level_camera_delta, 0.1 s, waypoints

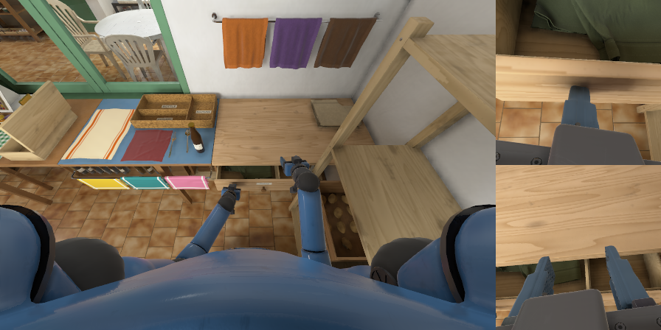R 194 661 445, -7 57 82, 100 0 8, 59. L -78 898 414, 9 69 72, 99 0 -13, 0. Base. Head 0 58. Camera 1639, 0 85 53, 100 0 0

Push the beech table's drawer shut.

R500502501500500500500 L501501533501500500501 B500500500 E499500
